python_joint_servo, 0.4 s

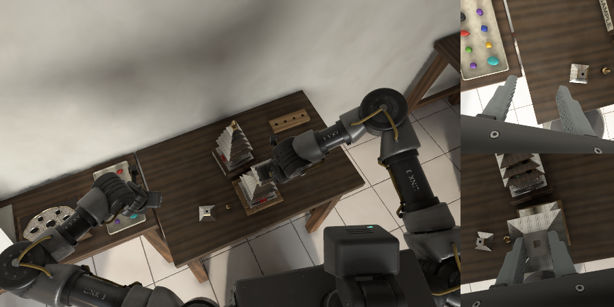R joints 107 -1 -114 110 -64 -18 6, 510 3 1064, 42 11 -90, 24 -97 0, 29. L joints 99 69 -105 124 -67 -15 -50, 476 399 1052, 35 -7 -94, -21 -98 0, 52. Torso joints 849. Base. Camera 39 190 2095, 47 -6 -88, -17 -99 -2
right.servo_j([1.869, -0.012, -1.993, 1.927, -1.115, -0.313, 0.103])
right.gripper.move(0.029)
left.servo_j([1.729, 1.198, -1.834, 2.161, -1.171, -0.258, -0.867])
left.gripper.move(0.052)
torso.move(0.849)
base.move(0.000, 0.000, 0.000)

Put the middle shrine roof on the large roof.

right.servo_j([1.835, -0.016, -2.004, 1.787, -1.075, -0.287, -0.026])
right.gripper.move(0.000)
left.servo_j([1.730, 1.199, -1.834, 2.164, -1.172, -0.259, -0.865])
